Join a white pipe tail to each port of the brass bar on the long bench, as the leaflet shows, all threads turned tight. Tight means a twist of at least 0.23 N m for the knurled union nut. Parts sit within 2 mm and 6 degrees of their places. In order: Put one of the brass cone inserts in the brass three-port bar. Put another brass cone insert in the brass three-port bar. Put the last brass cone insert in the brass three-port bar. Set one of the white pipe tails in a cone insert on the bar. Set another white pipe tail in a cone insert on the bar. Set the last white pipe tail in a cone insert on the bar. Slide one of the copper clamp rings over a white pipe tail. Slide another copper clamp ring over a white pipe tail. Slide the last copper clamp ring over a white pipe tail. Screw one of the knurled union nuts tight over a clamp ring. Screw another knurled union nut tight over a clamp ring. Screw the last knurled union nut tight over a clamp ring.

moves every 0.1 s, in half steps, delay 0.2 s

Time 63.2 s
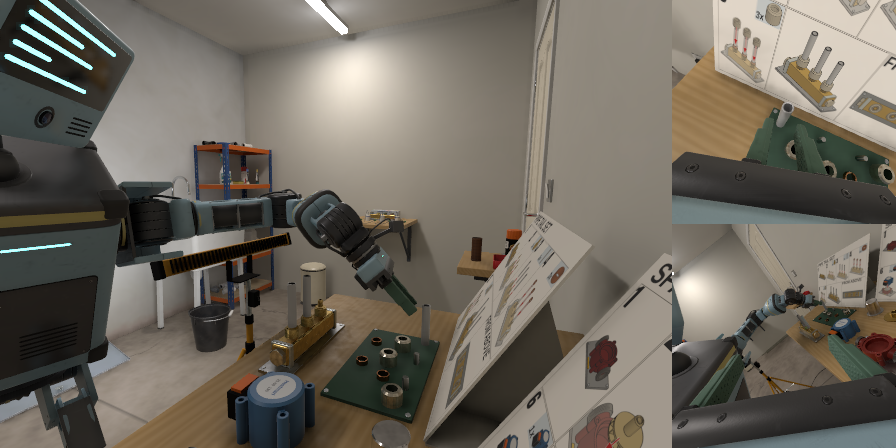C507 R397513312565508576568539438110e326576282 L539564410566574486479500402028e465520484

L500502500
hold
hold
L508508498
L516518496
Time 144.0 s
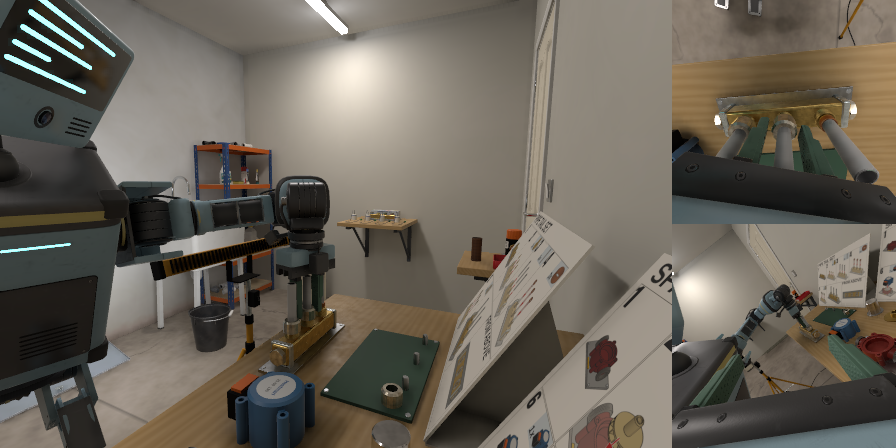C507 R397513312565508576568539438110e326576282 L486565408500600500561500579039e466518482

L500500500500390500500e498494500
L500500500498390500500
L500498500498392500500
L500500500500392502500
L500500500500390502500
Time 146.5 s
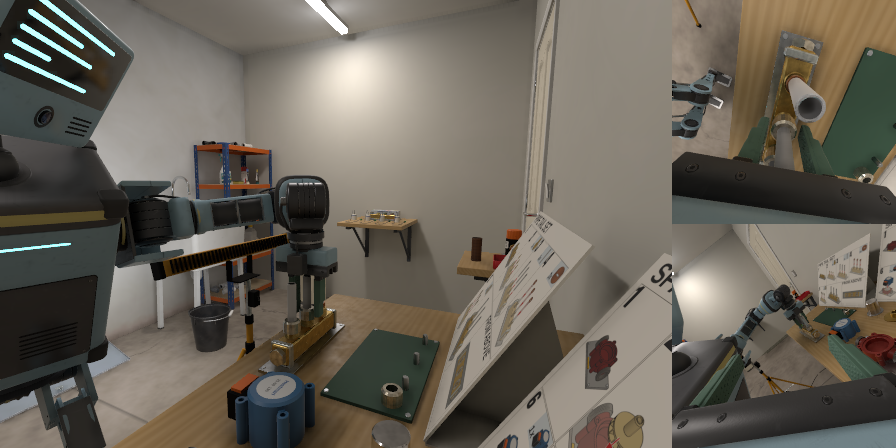C507 R397513312565508576568539438110e326576282 L486565408500600500595500468039e466517482

hold
L500500500500500500500
hold
hold
L500500500500500500481
hold
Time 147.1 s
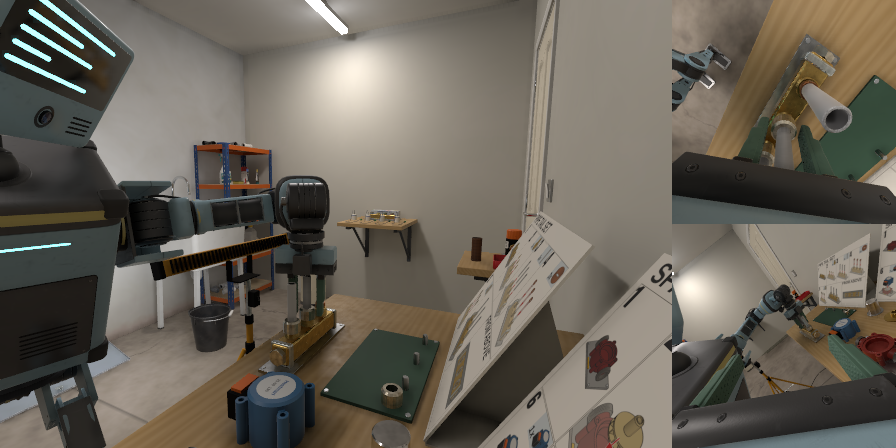C507 R397513312565508576568539438110e326576282 L486565408500600500599500487039e466517482

hold
hold
L500500500500508500500
L500500500500546500500e498492500
L500500500500586500500
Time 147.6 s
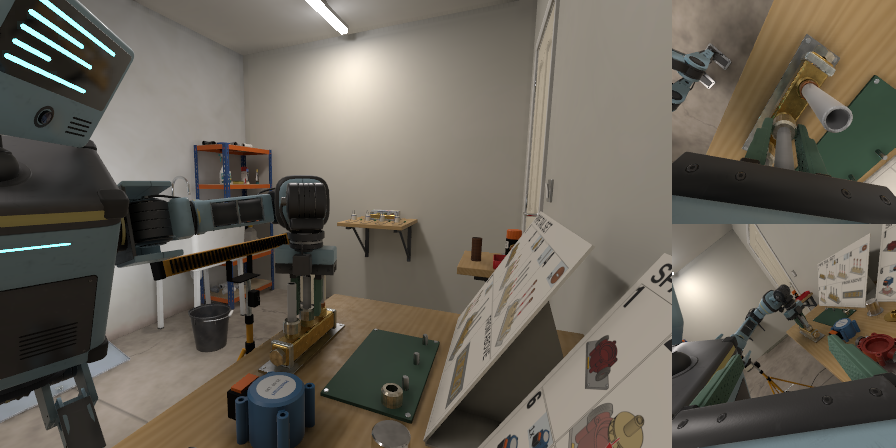C507 R397513312565508576568539438110e326576282 L486565408500600500599500486030e466517482

L500500500500604498500
L500500500500608498500
L500500500500610498500
L502500500500610498500e500500498
L502500500500610498500
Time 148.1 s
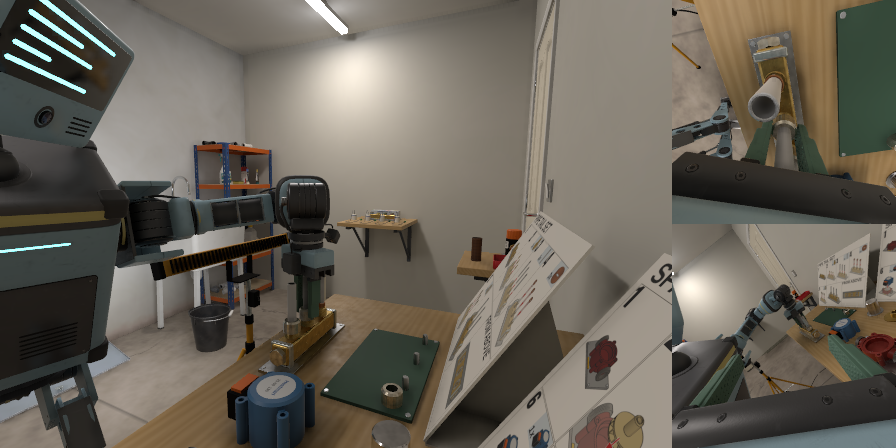C507 R397513312565508576568539438110e326576282 L486565408500600500558500418030e466517482

L502500500500610498500
L502500500500610498500e498498502
L500500500500610498500
L502500500500608498500
L502500500500608498500
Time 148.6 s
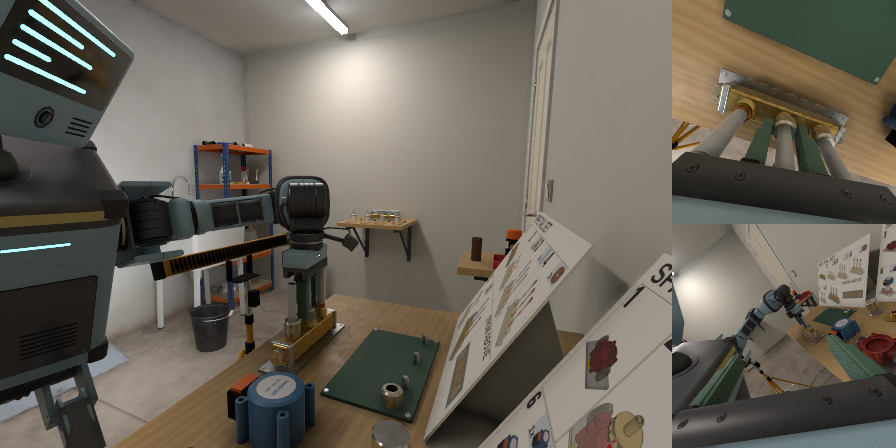C507 R397513312565508576568539438110e326576282 L486565408500600500461500408030e466517482

L502500500500610498500
L500500500500610498500e498496500
L500500498500610498500
L500500498502604498500
L500500498500580498500
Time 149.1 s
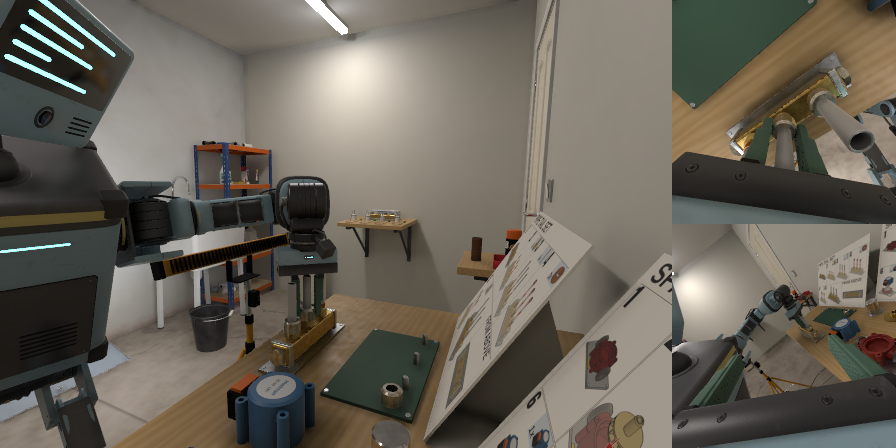C507 R397513312565508576568539438110e326576282 L486565408500600500401500484030e466517482

L500500500500554498500
L500500500500540498500
L500500500500536498500
L500500498500536498500
L500500498500536500500
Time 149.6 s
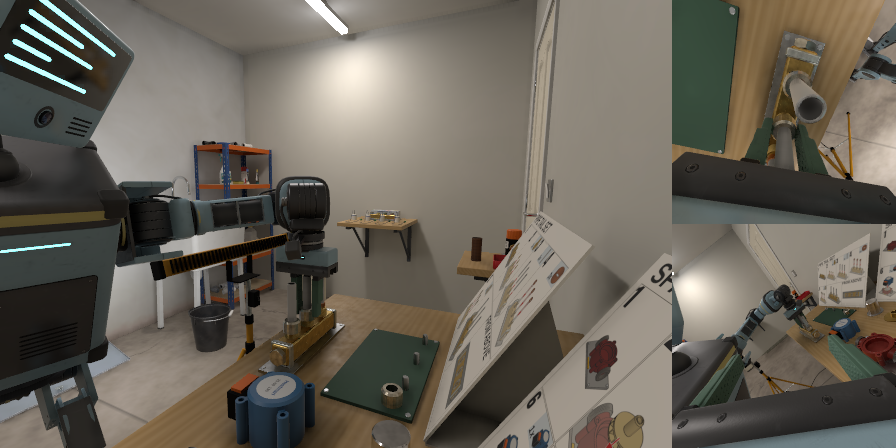C507 R397513312565508576568539438110e326576282 L486565408500600500409500542030e466518482

L500500498500536500500
L500500500500536498500e498494500
L500500500500536498500
L500500500500536500500
L500500498500536500500
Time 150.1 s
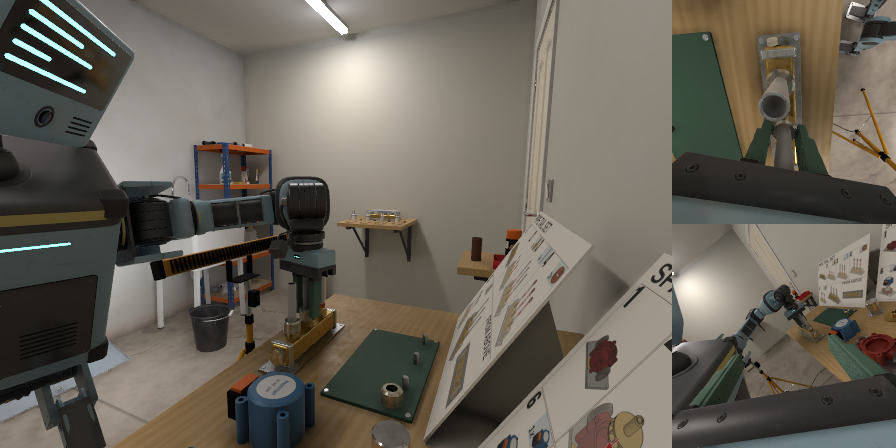C507 R397513313565508576568539438110e326575282 L486565408500600500429500570030e466518482

L500500498500540500500
L500500498500566500500
L500500500500592500500
L500500500500606500500e498498502
L500500500500608500500
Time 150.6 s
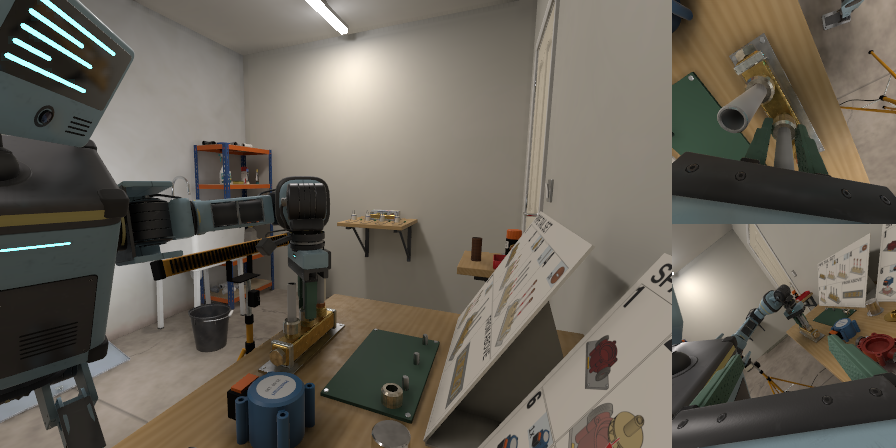C507 R397513313565508576568539438110e326575282 L486565408500600500469500595030e466518482

L500500500500610500500
L500500500500610498500
Re500500498 L500500500500610498500e500498500
L500500500500602500500
L500500500500564500500
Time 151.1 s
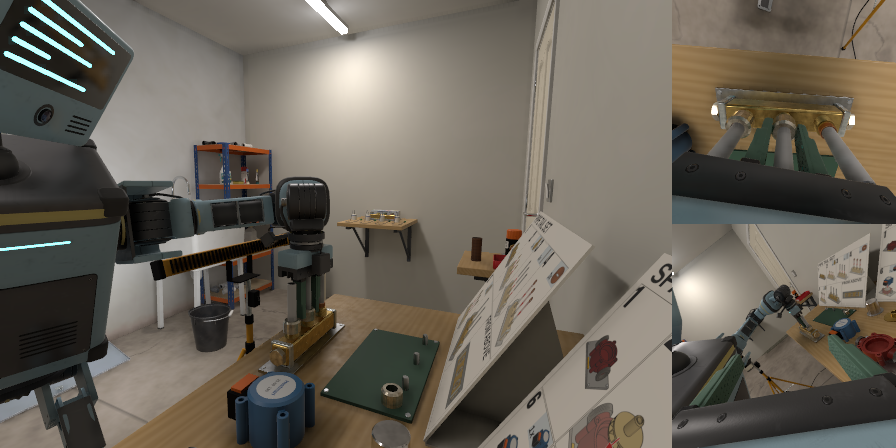C507 R397513312565508576568539438110e325575282 L486565408500600500564500577030e466518482

L500500500500524498500
hold
hold
L500500500500500500510
L500500500500500500509
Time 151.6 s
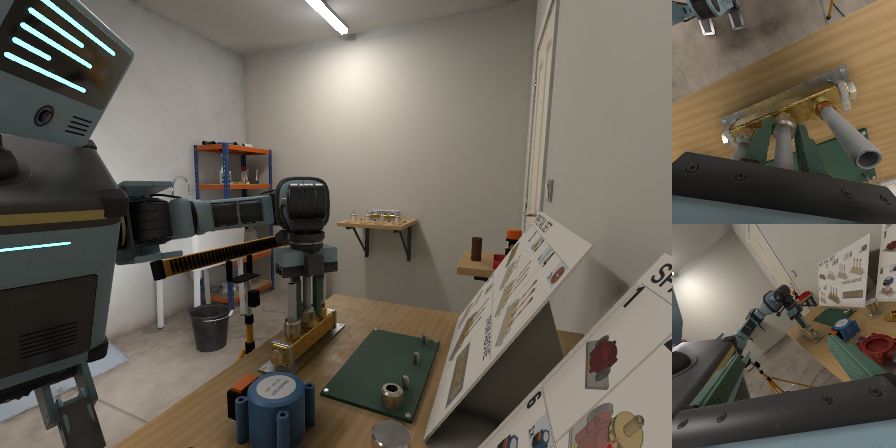C507 R397513312565508576568539438110e325575282 L486565408500600499588500547030e466518482

hold
hold
L500500500500476500500
L500500500500432500500
L500500500500402500500
Re500500498 L500500500500392500500e500494500
